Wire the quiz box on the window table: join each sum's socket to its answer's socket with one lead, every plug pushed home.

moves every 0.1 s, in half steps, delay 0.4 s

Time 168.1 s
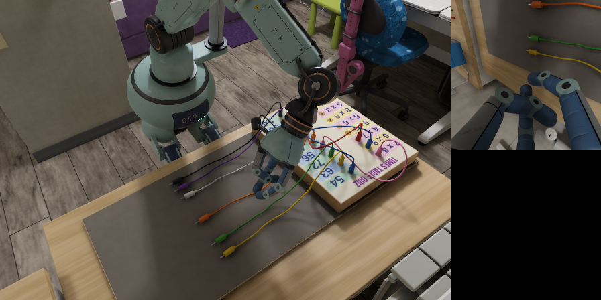C546 R506661367449578463581558510019t500528602i510506646m489506646e491576452

R483566486498492519500
R489546488496496512500
R492532494495498506500
R494516498t500500501
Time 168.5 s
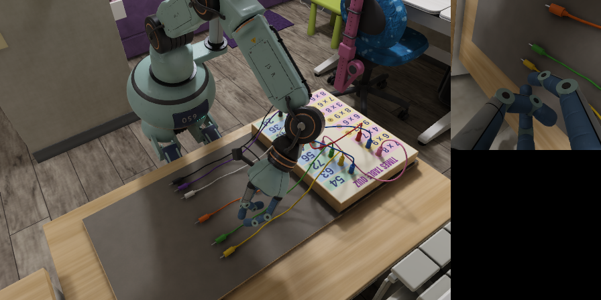C546 R499679362444574463563567539019t500528602i510506646m489506646e494587445

R498504499499500502500
hold
hold
R494512485498494499500
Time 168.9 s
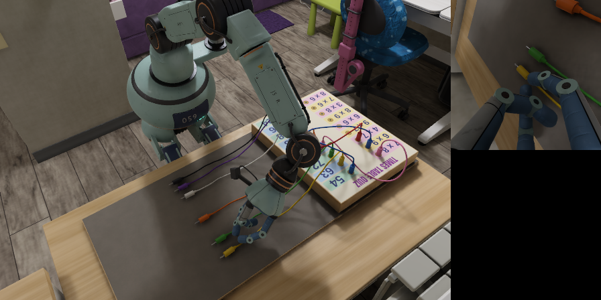C546 R497688360439569460557573538019t500528601i510506646m489506646e496593442

R487524471498488499500t500500499
R489524478500490500500
R498516493
R500512500
